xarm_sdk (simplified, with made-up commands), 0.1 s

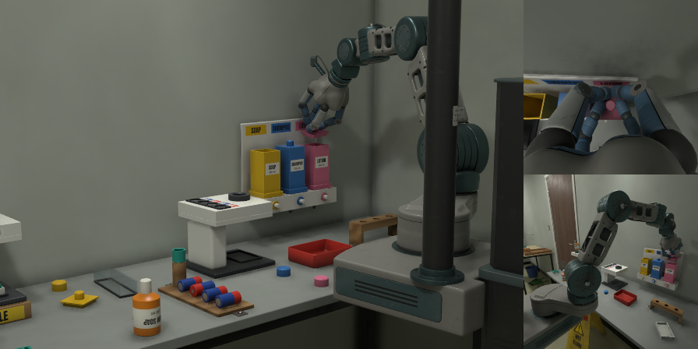R 688 -335 310, 68 -13 -72, -57 -70 -42, 15, tips 0 -9 156, 13 0 157, 0 25 157, -25 0 157. Base. Camera -803 1274 528, 71 -68 -16, -69 -72 -1
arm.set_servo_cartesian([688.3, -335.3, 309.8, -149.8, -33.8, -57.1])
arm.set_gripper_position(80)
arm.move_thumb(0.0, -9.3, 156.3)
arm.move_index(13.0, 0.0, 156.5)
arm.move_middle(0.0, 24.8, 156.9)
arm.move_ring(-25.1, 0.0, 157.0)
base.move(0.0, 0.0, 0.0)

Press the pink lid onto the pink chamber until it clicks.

arm.set_servo_cartesian([688.2, -335.1, 309.9, -149.8, -33.8, -57.0])
arm.set_gripper_position(3)
arm.move_thumb(0.0, -7.5, 156.3)
arm.move_index(10.8, 0.0, 155.5)
arm.move_middle(0.0, 21.4, 155.5)
arm.move_ring(-21.6, 0.0, 155.4)
